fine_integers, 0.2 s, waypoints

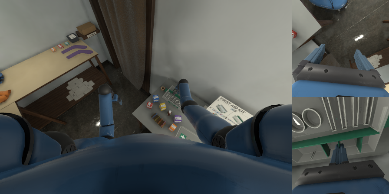R 607 -368 46, 15 -15 -98, 69 72 0, 2. L 435 247 196, 4 1 -100, 0 100 1, 94. Base. Camera 94 -2 938, 47 -1 -88, -3 -100 0
60703,-36782,4629,10958,27271,-1212,195,43494,24659,19571,-2,31035,111,9400,0,0,0

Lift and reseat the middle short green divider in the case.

60722,-36784,3894,10970,27277,-1215,0,43505,24632,19633,-1,31037,112,9400,18,7,7
